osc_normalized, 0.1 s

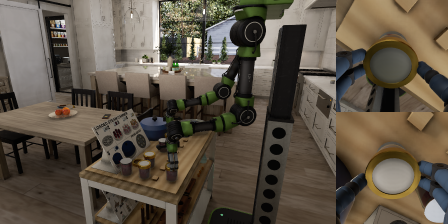R 564 -62 900, -1 2 -100, -64 77 3, 64, tips 0 -40 145, 12 41 146, -12 41 146. L 392 330 899, -1 3 -100, 57 -82 -3, 64, tips 0 40 145, 12 -41 146, -12 -41 146. Base. Camera 16 1293 1516, 36 -88 -29, -92 -38 0

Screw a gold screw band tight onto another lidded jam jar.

[0.000, 0.005, 0.005, 0.000, 0.008, -0.047, 0.21, 0.000, 0.000, 0.000, 0.000, 0.000, 0.000, 0.000, 0.000, 0.000, 0.001, 0.000, 0.005, 0.002, 0.000, -0.052, 0.21, 0.000, 0.000, 0.000, 0.000, 0.000, 0.000, 0.000, 0.000, 0.000, 0.000, 0.000, 0.000]
